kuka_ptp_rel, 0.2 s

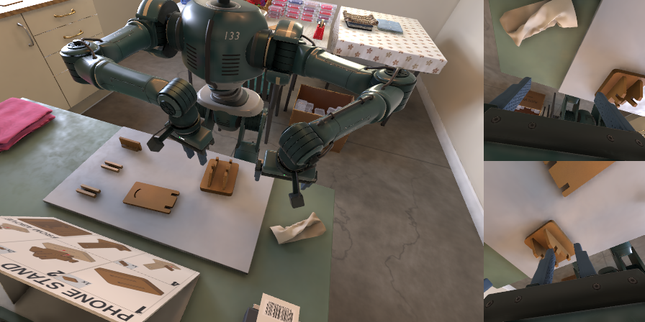R joints 90 5 -86 84 -79 93 -85, 398 66 947, -19 6 -98, -26 -97 -1, 34. L joints 103 58 -105 98 111 -100 -133, 399 302 949, -35 -4 -94, 12 -99 0, 110. Torso joints 353. Base. Camera 803 278 1418, -67 -14 -73, -29 95 9

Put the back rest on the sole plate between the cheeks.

R: PTP_REL {A1 -1.51, A2 3.92, A3 1.76, A4 -2.12, A5 3.38, A6 -0.54, A7 5.36}
